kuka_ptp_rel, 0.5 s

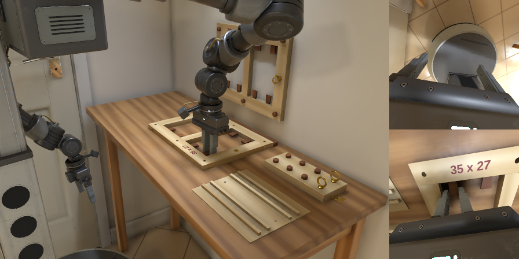R joints 77 34 -121 112 -57 -24 -14, 386 -248 818, 0 0 -100, 3 100 0, 21. L joints -30 -4 -3 78 -4 -42 3, 139 172 540, 11 -15 -98, 0 -99 15, 110. Torso joints 831. Base. Camera -198 -891 1270, 58 71 -41, 77 -63 0

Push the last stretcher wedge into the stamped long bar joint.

R: PTP_REL {A1 -0.24, A2 0.30, A3 0.03, A4 0.52, A5 0.14, A6 -0.08, A7 0.07}
R: GRIP(28.4)
